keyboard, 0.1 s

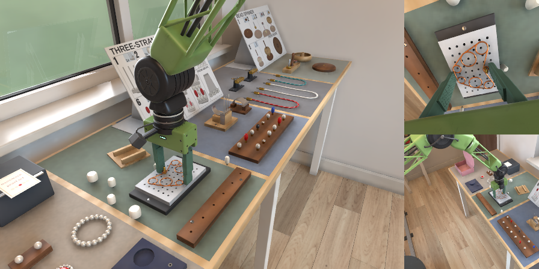R -76 414 525, 0 100 0, -83 0 55, 71. Camera 446, -1 50 86, 100 2 0

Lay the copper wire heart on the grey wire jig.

> x5
